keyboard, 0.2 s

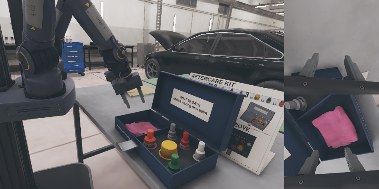R -17 260 665, 36 91 20, -92 38 -10, 55. L -95 270 870, 33 94 7, 79 -32 52, 55. Base. Camera 403, 1 32 95, 100 -4 0

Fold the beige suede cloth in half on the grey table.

R> a1 f3 w25 k1 e8 j1 L> a4 f3 w26 j1
